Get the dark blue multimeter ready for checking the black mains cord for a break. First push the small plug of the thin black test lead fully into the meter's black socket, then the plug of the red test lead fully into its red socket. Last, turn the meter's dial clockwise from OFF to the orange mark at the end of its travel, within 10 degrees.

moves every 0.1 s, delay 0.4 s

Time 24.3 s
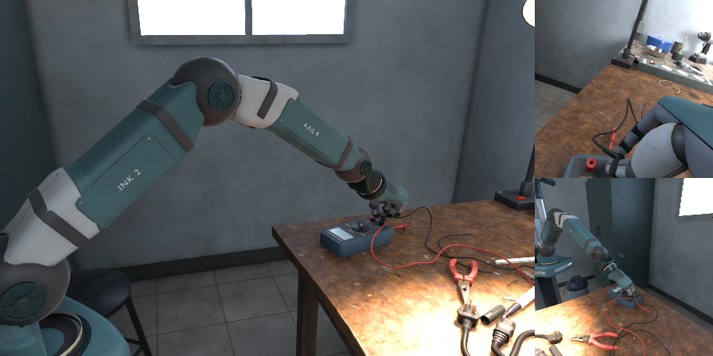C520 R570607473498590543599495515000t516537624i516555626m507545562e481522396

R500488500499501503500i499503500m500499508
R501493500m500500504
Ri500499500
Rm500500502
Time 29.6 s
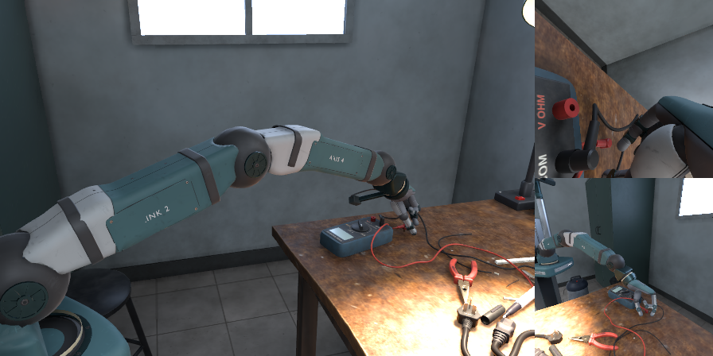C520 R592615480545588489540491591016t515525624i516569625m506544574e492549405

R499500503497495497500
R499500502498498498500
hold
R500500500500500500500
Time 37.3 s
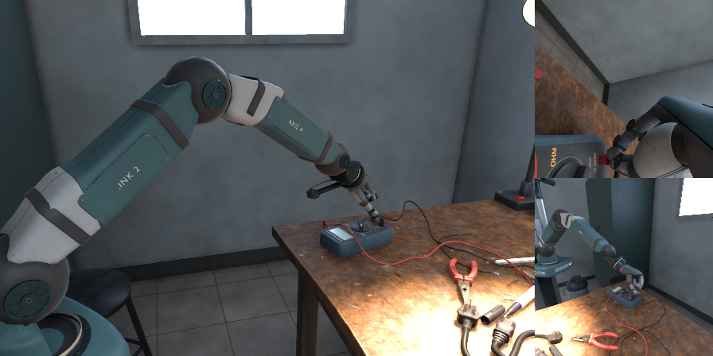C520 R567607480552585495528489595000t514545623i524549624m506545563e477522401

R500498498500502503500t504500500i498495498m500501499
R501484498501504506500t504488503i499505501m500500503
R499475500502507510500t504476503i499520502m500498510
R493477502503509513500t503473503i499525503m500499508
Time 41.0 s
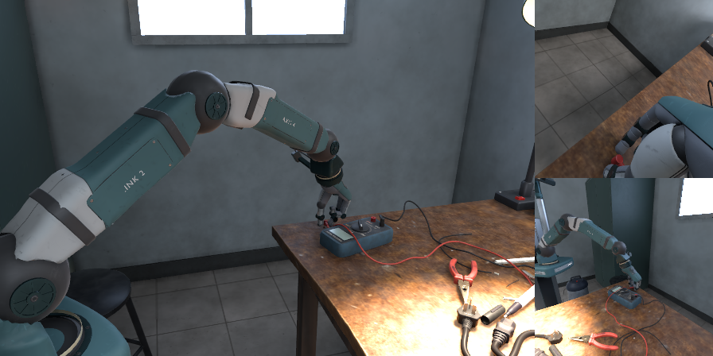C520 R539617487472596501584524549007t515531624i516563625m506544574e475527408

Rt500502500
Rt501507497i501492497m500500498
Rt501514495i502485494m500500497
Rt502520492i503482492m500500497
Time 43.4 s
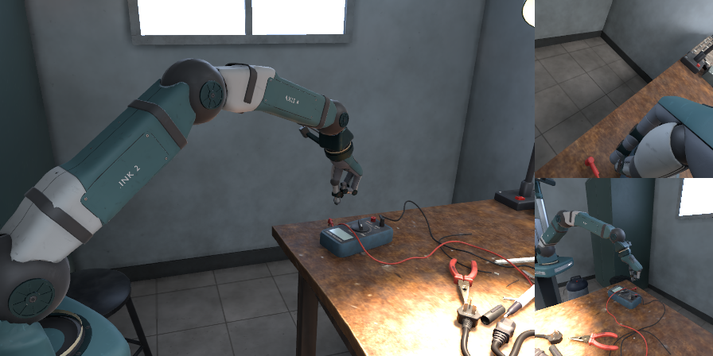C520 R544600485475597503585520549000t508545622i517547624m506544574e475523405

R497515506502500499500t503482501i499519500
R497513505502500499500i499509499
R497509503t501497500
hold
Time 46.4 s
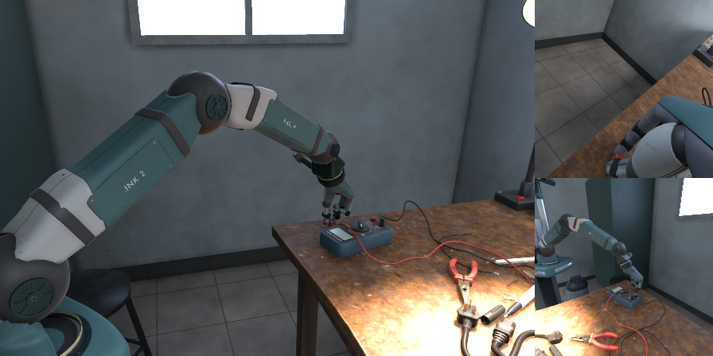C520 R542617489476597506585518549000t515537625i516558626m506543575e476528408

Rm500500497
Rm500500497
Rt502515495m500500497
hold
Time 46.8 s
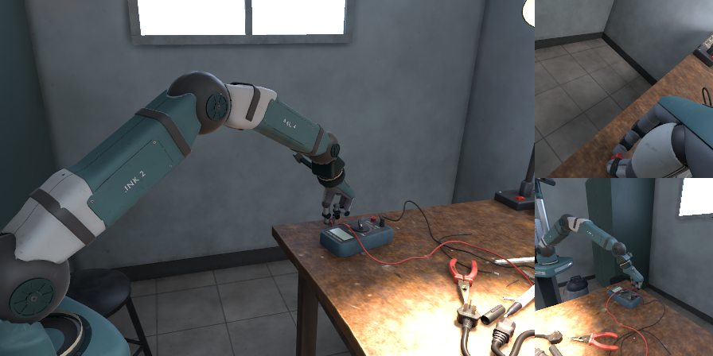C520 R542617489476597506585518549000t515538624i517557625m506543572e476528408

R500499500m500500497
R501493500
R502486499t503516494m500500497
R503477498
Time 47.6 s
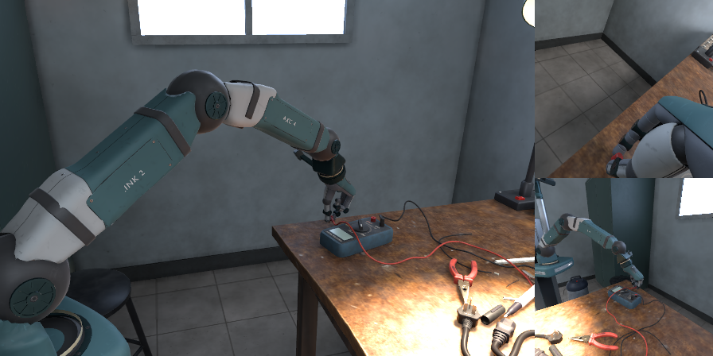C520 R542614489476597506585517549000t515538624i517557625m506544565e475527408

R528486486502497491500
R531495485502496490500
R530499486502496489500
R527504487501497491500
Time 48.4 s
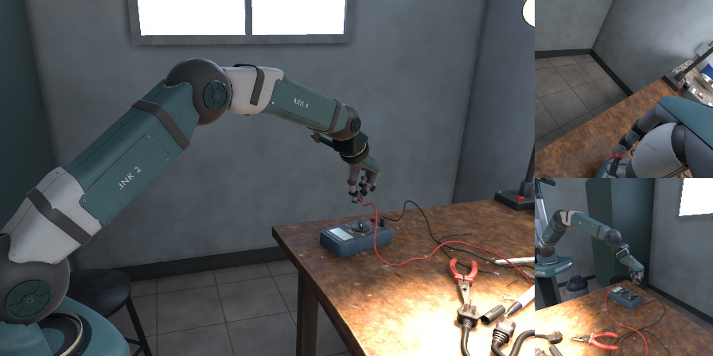C520 R560598482493599509584501555000t516538624i517557625m507545563e478523401

hold
hold
hold
R500503500
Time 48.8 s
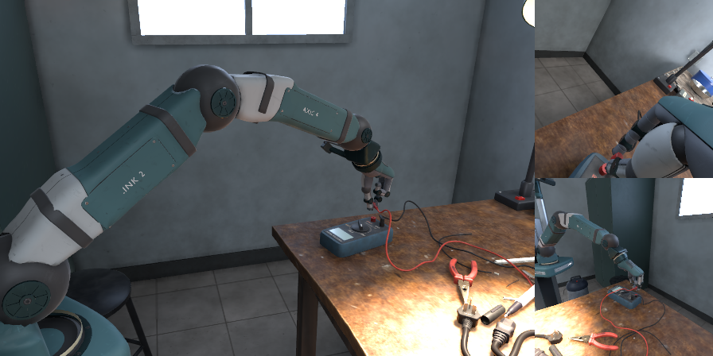C520 R566601479497600509584497555000t516538624i517557625m507545563e481525401

R500506500
R500507500
R500506500
R500505500
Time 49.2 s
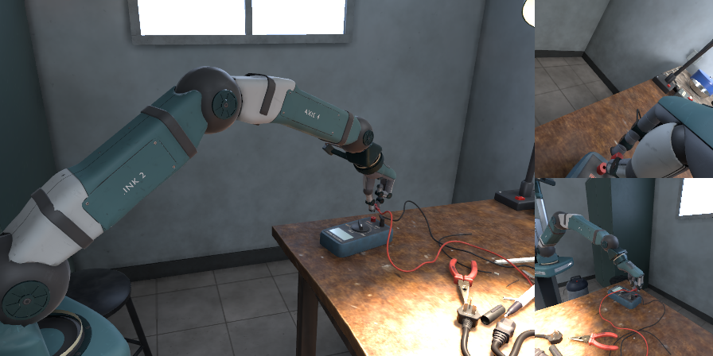C520 R567602479498600509584497555000t516538624i517557625m507545563e481525401

R500505500
R500504500
R500504500t503516494
R500504500
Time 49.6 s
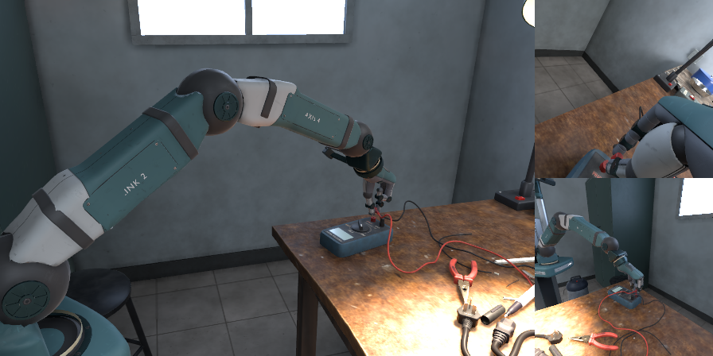C520 R567604479498600509584497555000t516538624i517557625m507545563e481526401

R500505500500500500500
R500505500
R500506500
R500506500
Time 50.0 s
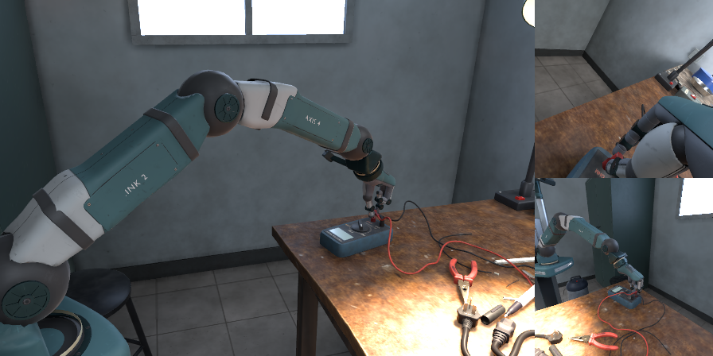C520 R567606479498600509584497555000t516538624i517557625m507545563e482527401

hold
hold
R500503500t501508498i500492498
R500500500t500499500i500499500
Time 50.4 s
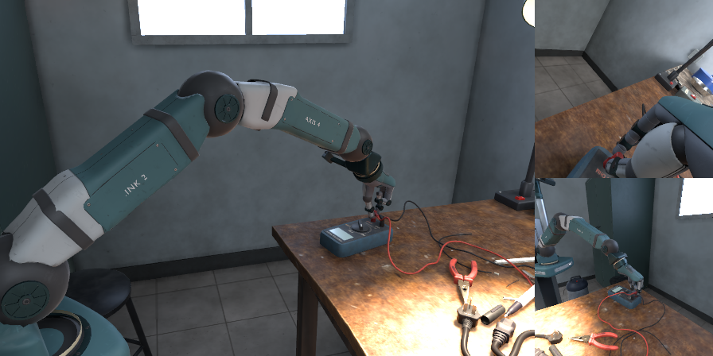C520 R567607479498599510584496555000t516538624i517557625m507545563e482527401

R500500500t500498500i500502500
R500500500t500496500i500504500
R500495500500500501500t500496500
R500490501499500502500i500503500
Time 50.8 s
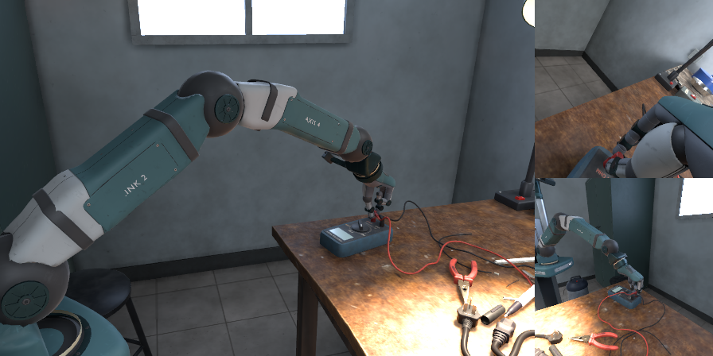C520 R567607479498600510584496555000t516538624i517557626m507545563e482527401

R500487501499500502500t500497500i500501500m500498503
R499489501499500502500i499501500m500499507
R499493501m500499507
Rm500500503
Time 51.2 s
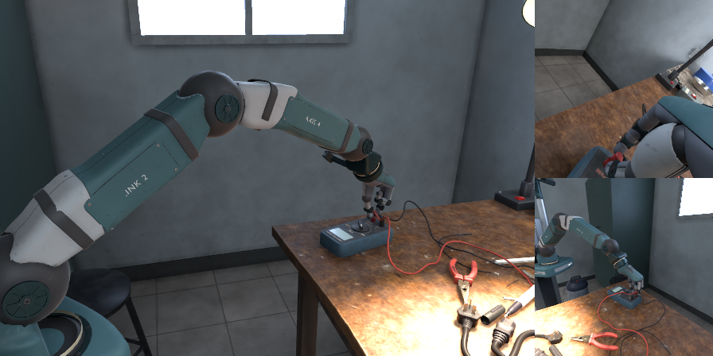C520 R567606479497600509584497554004t516534624i517561626m507545563e482527401

Rt499500500m500500502
Rt499505500i500494500m500501505
hold
Rt500505500i501493500
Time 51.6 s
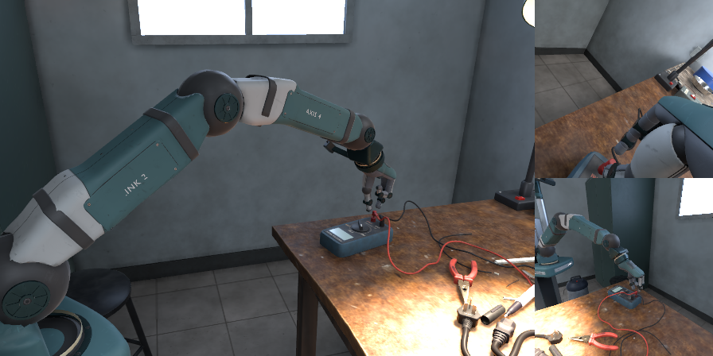C520 R566602479495600508584500554006t516531624i516562626m507543569e481527401

Rt500505500i501493499
Rt500504500i501493499
Rt500505500
R501501500t500505500i500498500
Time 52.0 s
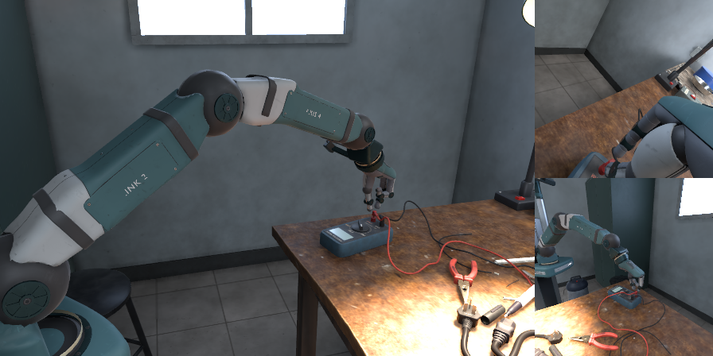C520 R566602479495600508584500554001t515535624i516558626m507544574e481527401

R501504500t500504499i500496499m500500499
R500507500t501505498i501494498m500500497
R500507500
R499508499t501507498i501493498m500500497
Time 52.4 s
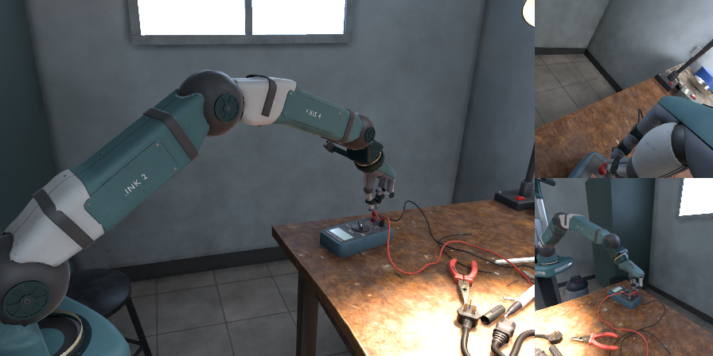C520 R566602479495600508584500554000t515540625i517552626m507544575e481527401

R499510499t500508498i501492498m500500497
R499513498m500500497
R499515498m500500497
R499516498t501509497
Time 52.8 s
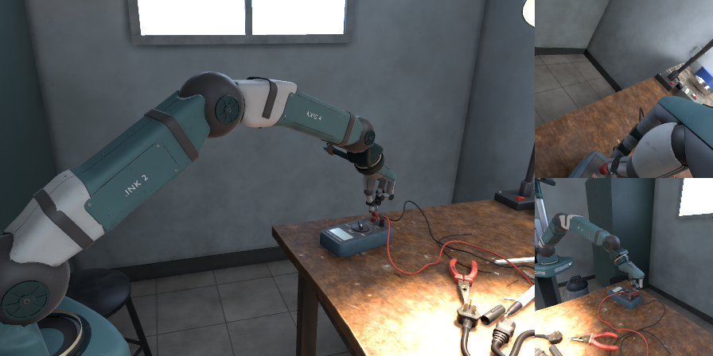C520 R567603479495600508584499554000t515540624i517551625m507544572e482527402

R500518499
R500519499
hold
R499515498
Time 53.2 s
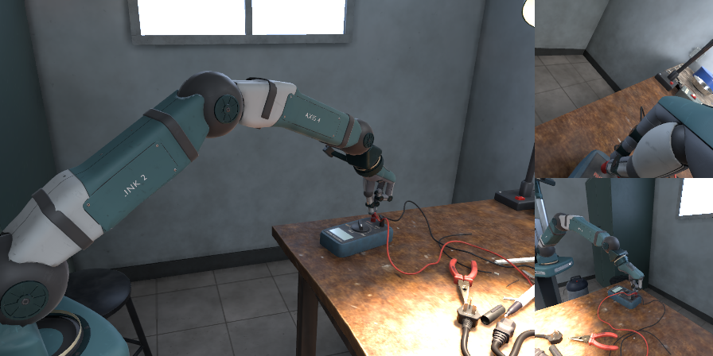C520 R566604479496600509584499554000t515539625i517549625m507544568e482527402

hold
hold
hold
R499505498499499500500t500505499i500497499
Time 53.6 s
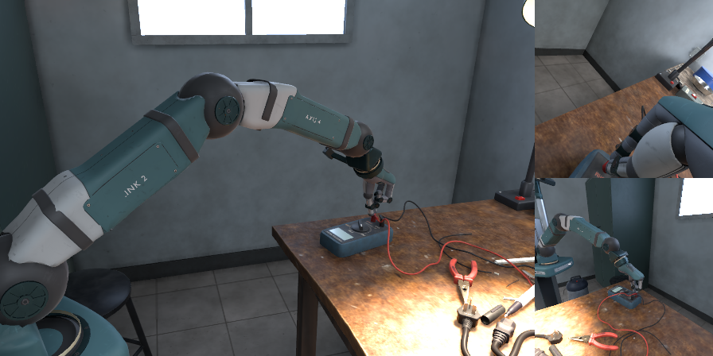C520 R567605479496600509584498554000t515538625i517548625m507544568e482528402

R499493498499498499500t500501500i500501500
R499481496501497495500t500498500i500502501
R498472494504497491500t500491499i498511501m500500502
R497478492506497488500t500480499i498523501m500500504
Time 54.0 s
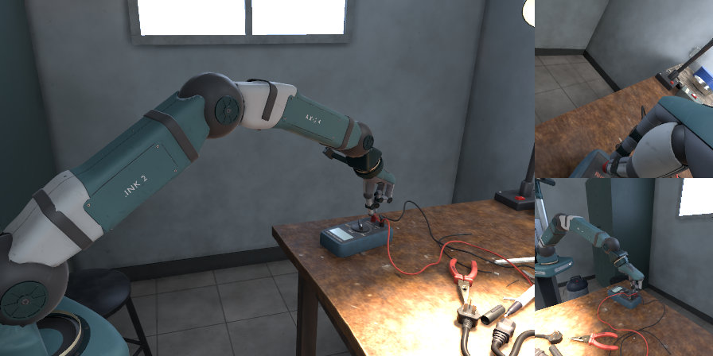C520 R567605479496600509584498554000t515539625i517549625m507544568e482528402

R497490491506498487500t500477499i498527500m500500505
R497499490506498487500t500485500m500499503
R498502490506499488500m500500502
R498504492505499490500m500500502
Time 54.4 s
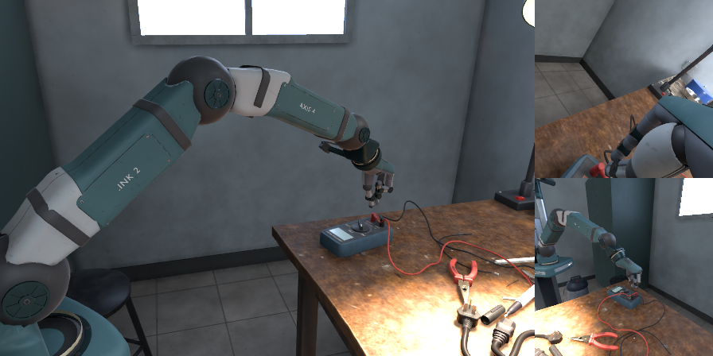C520 R566596477507599513581486557006t515530625i516558626m507544570e477519397

R498506494503499492500
R499508496501499494500
R500510498500499496500
hold
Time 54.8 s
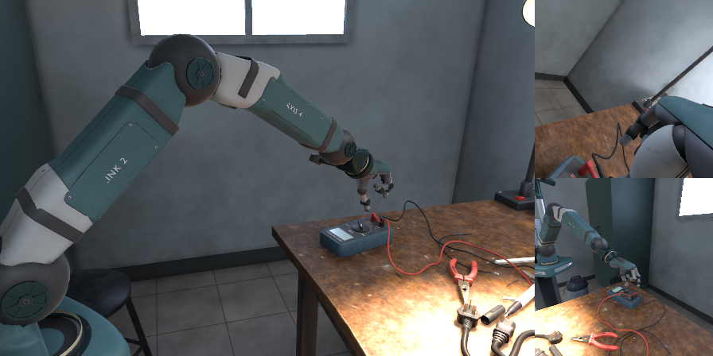C520 R566596474522595521576469557031t515515625i515578626m507544573e474514394

hold
R500500500
hold
hold
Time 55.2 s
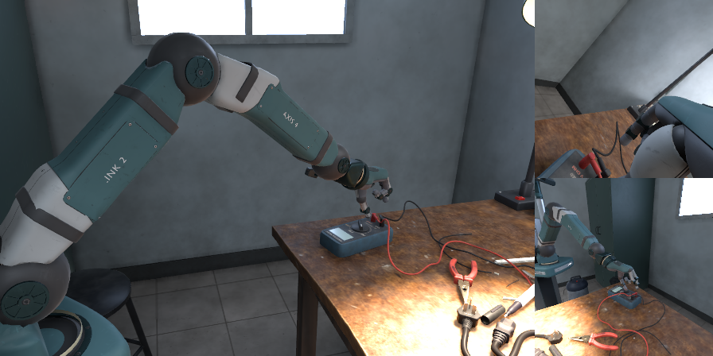C520 R566599472529593524572462558031t515515625i515578626m507544574e474514394

hold
R500506500
R500512500
R500514500
R499512500
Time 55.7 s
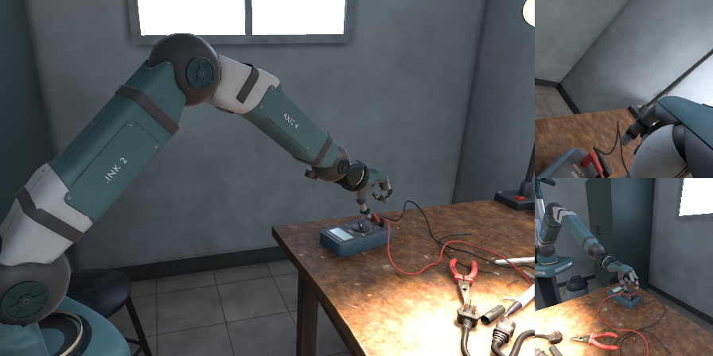C520 R566599472529593524572462558031t515515625i515578626m507544574e474514394

R499511500
R500509500
R499508499
R499508498
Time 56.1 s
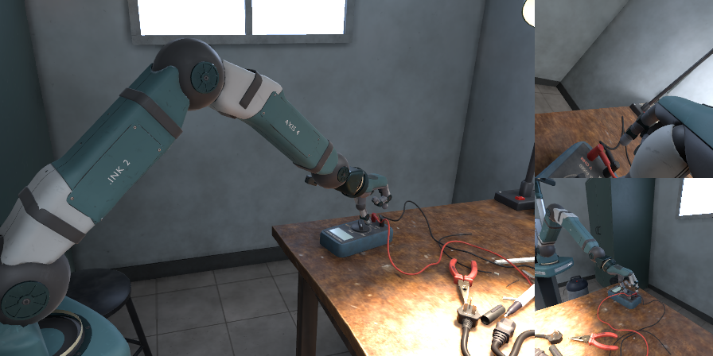C520 R566604472529593524572463558031t515515625i515578626m507544574e476515395

R498508496t500497500
R497507495
R495506495t500493501
R494505496t499490501
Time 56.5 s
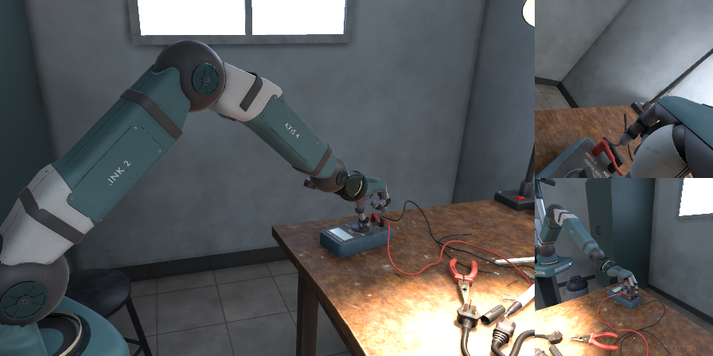C520 R565605472529593524573463558028t515518624i515578626m507544574e476516395

R493505497499499500500t499487501
R492505499t500486501
R492505501t501485501
R492506502500499500500t502485501
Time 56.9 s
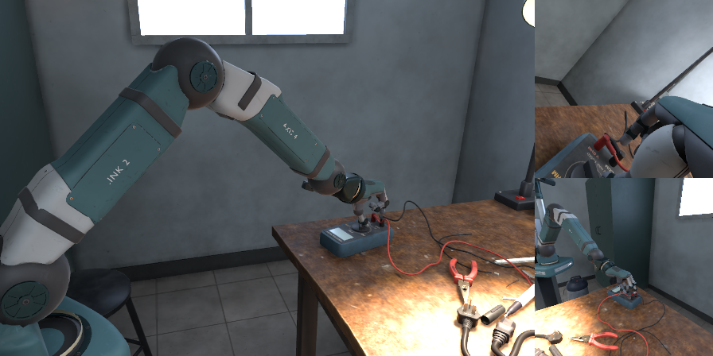C520 R564606470529593524573462558023t515523624i515578626m507544574e475515394

R493506504500499500500t503485501
R494506505t504484501
R496507503t504484501
Rt504485501
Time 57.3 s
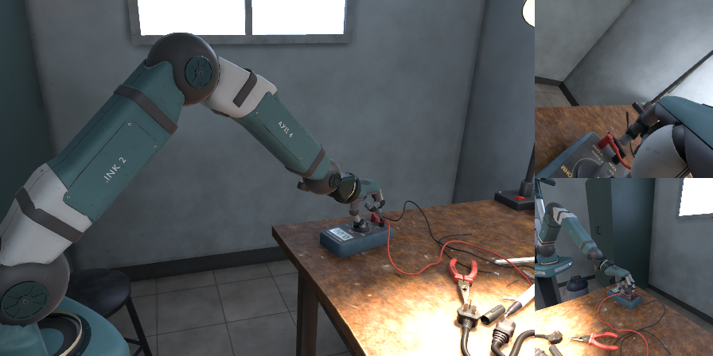C520 R561606470529593524572462559026t513520624i515578626m507544574e474514394

Rt504485500
Rt505485500
R498508500
R498505499
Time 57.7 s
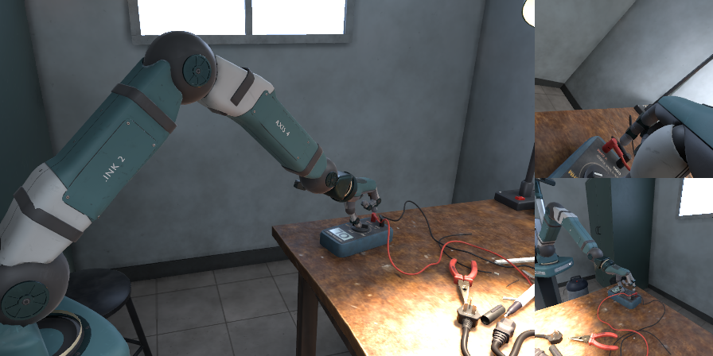C520 R560605471529593524571462559029t514517624i515578626m507544574e473513394

R498501498t505485500
R498492497t504487500
R498482496t501488499i500507500
R495470494498500502500t498499500i501510500
R491466492496500506500t497503500
R488467491494500508500i500504500
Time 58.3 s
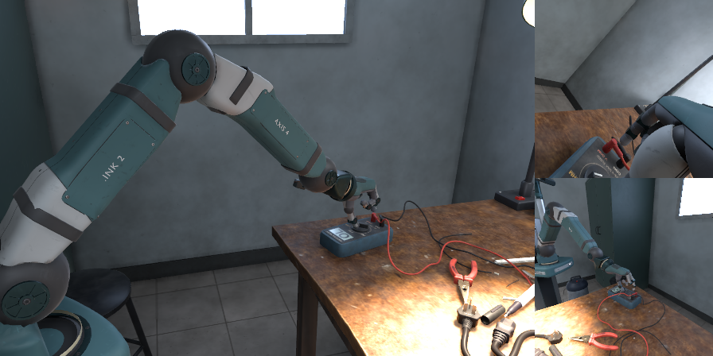C520 R559605471529593524571463560036t517510624i515578626m507544574e473513394

R487472490493500509500t499504500
R488478491493500509500t499502500
R490482493494500507500
R493486495495500505500
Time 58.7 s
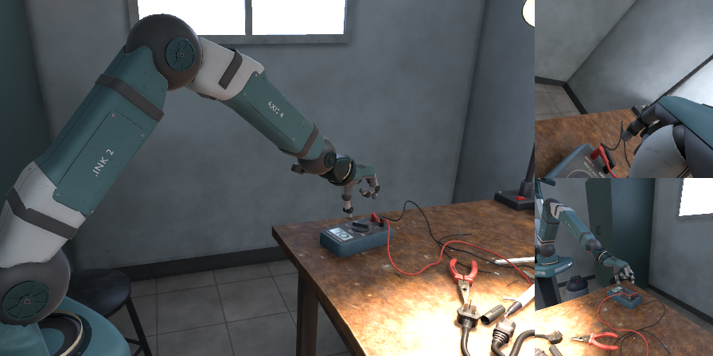C520 R557594469525594521573467560049t517502624i515587626m507544574e468507390

R495490496497500504500
R497495498498500503500
hold
hold
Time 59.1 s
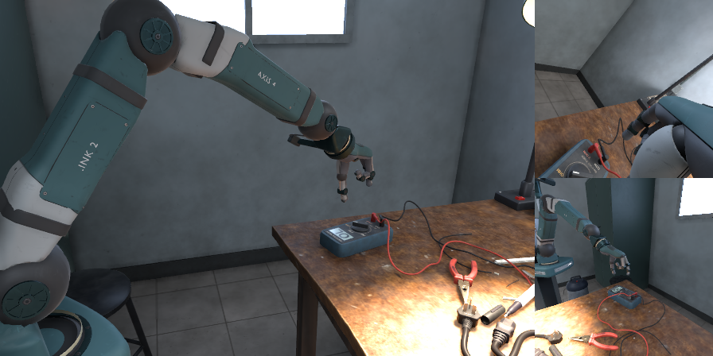C520 R552585464514598512575481563046t515505624i515588626m507544574e463502386

hold
hold
hold
hold
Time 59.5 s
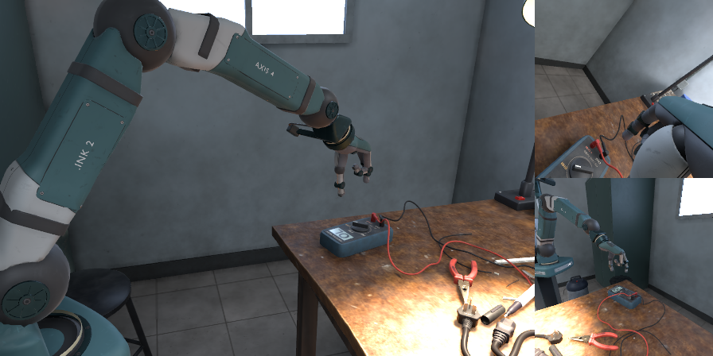C520 R550582463510599509576486563046t515505624i515588626m507544574e462501385

hold
hold
hold
hold
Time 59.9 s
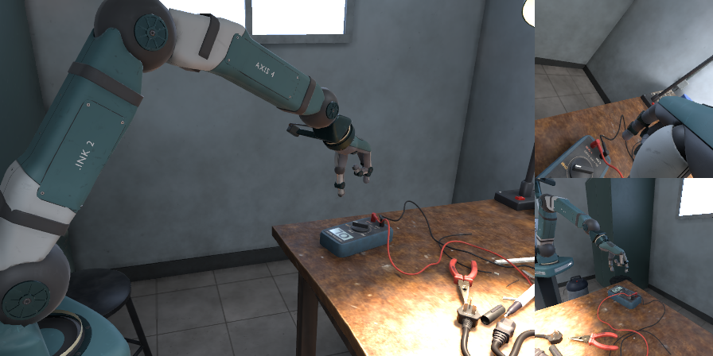C520 R550582463510599509576487563046t515505624i515588626m507544574e462501385

hold
hold
hold
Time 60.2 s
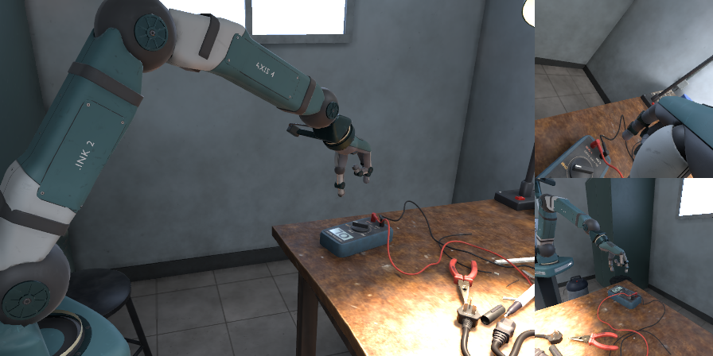C520 R550582463510599509576487563046t515505624i515588626m507544574e462501385

hold
hold
hold
hold
hold
hold
hold
hold
hold
hold
hold
hold
hold
hold
hold
hold
hold
hold
R500499500
done
